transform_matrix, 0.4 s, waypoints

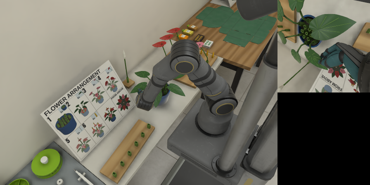R 450 17 136, 85 -52 -10, -20 -13 -97, 0, tips 13 34 104, 18 44 105, 4 44 103. Base. Camera -72 602 980, 45 -50 -74, -79 -61 -7
matrix: -0.487 -0.201 0.850 0.450 -0.846 -0.135 -0.517 0.017 0.219 -0.970 -0.104 0.136; gripper: 0.000; thumb: 0.013 0.034 0.104; index: 0.018 0.044 0.105; middle: 0.004 0.044 0.103
base: 0.000 0.000 0.000

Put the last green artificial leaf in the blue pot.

matrix: -0.486 -0.202 0.850 0.450 -0.846 -0.134 -0.516 0.018 0.218 -0.970 -0.106 0.134; thumb: 0.013 0.041 0.102; index: 0.018 0.039 0.103; middle: 0.004 0.041 0.102
